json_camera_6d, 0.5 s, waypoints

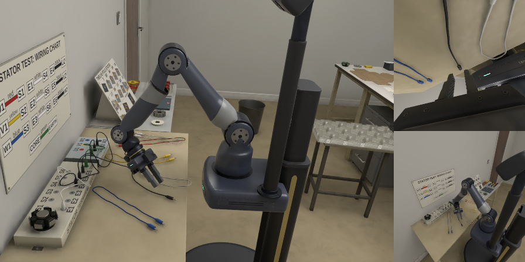R -148 191 1325, 58 82 2, 46 -35 82, 25. Base. Camera 794, 7 -90 -42
{"arm": {"position": [-0.148, 0.191, 1.325], "rotation": [-0.675, 0.463, 0.574, 0.458, -0.347, 0.819], "gripper": 0.025}, "base": [0.000, 0.000, 0.000]}

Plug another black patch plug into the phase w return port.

{"arm": {"position": [-0.108, 0.235, 1.323], "rotation": [-0.675, 0.463, 0.574, 0.457, -0.347, 0.819], "gripper": 0.025}, "base": [0.000, 0.000, 0.000]}
